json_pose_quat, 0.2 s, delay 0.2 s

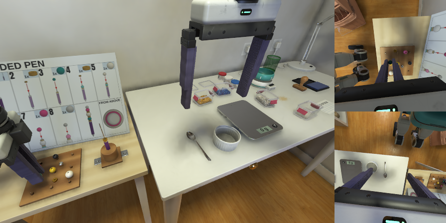R 384 -215 1023, 0 0 -100, 0 100 0, 128. L 467 229 816, 0 -1 -100, 99 16 0, 15. Base. Camera 152 -27 1196, 75 -25 -61, -32 -95 0
{"right": {"position": [0.384, -0.215, 1.023], "rotation": [0.000, 0.000, 1.000, 0.000], "gripper": 0.128}, "left": {"position": [0.467, 0.229, 0.816], "rotation": [0.002, 0.650, 0.760, -0.002], "gripper": 0.015}, "base": [0.000, 0.000, 0.000]}

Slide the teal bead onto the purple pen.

{"right": {"position": [0.384, -0.215, 1.022]}, "left": {"position": [0.480, 0.175, 0.893], "rotation": [0.000, 0.650, 0.760, -0.002], "gripper": 0.010}}
